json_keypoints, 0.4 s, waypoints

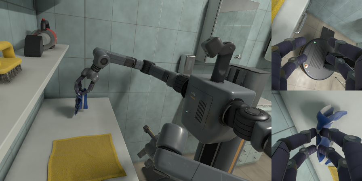R 701 -432 1039, 49 -13 -86, -80 32 -50, 0, tips 21 -6 176, 22 13 176, -22 9 176, -22 -9 176. L 396 92 955, -14 -63 -76, -86 -30 40, 45, tips 22 32 176, 22 -33 176, -22 -32 176, -22 32 176. Camera 690 588 1445, -32 -88 -35, -95 30 11
{"right": {"points": [642.8, -416.4, 1142.4, 709.3, -435.6, 1043.9, 693.3, -429.2, 1033.8], "thumb": [21.0, -6.5, 176.1], "index": [22.1, 12.6, 176.0], "middle": [-22.1, 9.1, 176.2], "ring": [-22.1, -9.1, 176.5]}, "left": {"points": [413.2, 167.7, 1046.4, 368.0, 82.5, 967.8, 424.5, 102.0, 941.4], "thumb": [21.8, 32.1, 175.8], "index": [22.1, -32.5, 175.8], "middle": [-22.1, -32.1, 175.9], "ring": [-22.1, 31.8, 175.8]}}

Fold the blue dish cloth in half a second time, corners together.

{"right": {"points": [631.9, -357.5, 1150.1, 687.0, -390.1, 1048.1, 673.1, -378.9, 1039.0], "thumb": [21.7, 19.5, 161.4], "index": [22.1, -24.1, 155.4], "middle": [-22.1, -27.4, 153.7], "ring": [-22.1, 27.3, 154.3]}, "left": {"points": [412.8, 166.8, 1046.7, 367.4, 81.6, 968.2, 424.4, 101.2, 941.5], "thumb": [21.7, 32.4, 175.6], "index": [22.1, -33.4, 175.9], "middle": [-22.1, -32.1, 175.7], "ring": [-22.1, 32.1, 175.9]}}
